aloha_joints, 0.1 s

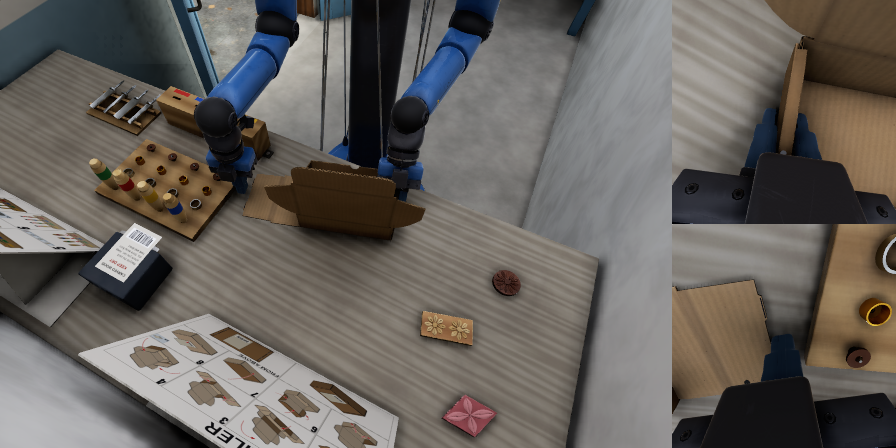R joints 8 4 95 0 -100 -7, 456 -267 28, -1 0 -100, -2 -100 0, 0. L joints -23 -10 102 -14 -61 25, 476 99 23, 56 -1 -83, -1 -100 0, 18. Torso joints 731. Base. Camera 960 52 770, -50 -9 -86, -16 99 -1
[-0.397, -0.169, 1.780, -0.239, -1.061, 0.444, 0.19, 0.133, 0.072, 1.661, -0.003, -1.741, -0.118, 0.00, 0.731, 0.000, 0.000, 0.000]

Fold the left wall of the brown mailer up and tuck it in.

[-0.392, -0.170, 1.758, -0.246, -1.026, 0.448, 0.19, 0.129, 0.076, 1.654, -0.003, -1.738, -0.118, 0.01, 0.731, 0.000, 0.000, 0.000]
